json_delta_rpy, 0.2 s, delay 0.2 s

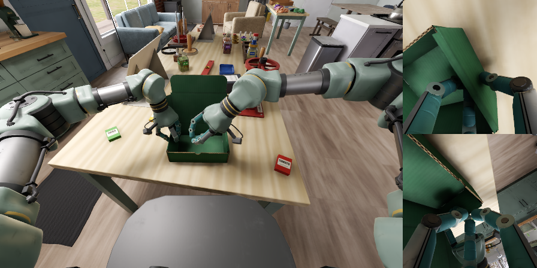R 441 19 917, 0 62 -78, -37 73 58, 7, tips 0 -12 146, 10 5 146, -10 6 146. L 511 110 831, -11 -22 -97, -1 98 -22, 11, tips 0 24 145, 5 -5 145, -6 -6 144. Base. Head 0 47. Camera 105 0 1297, 68 0 -73, 0 -100 0

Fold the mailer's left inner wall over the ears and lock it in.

{"right": {"position": {"x": -4.5, "y": 19.6, "z": -1.9}, "rotation": {"roll": 6.0, "pitch": -4.4, "yaw": 2.2}, "grip": 0.06}, "left": {"grip": 0.00}}
